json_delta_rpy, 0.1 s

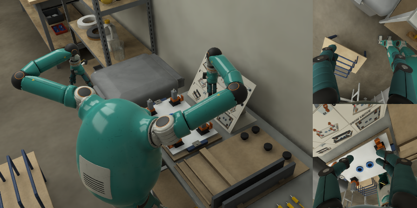R 473 -224 1066, -8 4 -100, -82 -57 4, 53, tips 0 -36 145, 12 34 147, -12 34 146. L 221 454 1075, 0 0 -100, 0 -100 0, 126, tips 0 75 145, 12 -74 147, -12 -74 147. Base. Camera -770 -807 2158, 61 46 -64, 54 -84 -9

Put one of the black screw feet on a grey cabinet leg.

{"right": {"position": {"x": -3.9, "y": -28.9, "z": -1.0}, "rotation": {"roll": -0.2, "pitch": -0.4, "yaw": -3.2}, "grip": 0.43}}
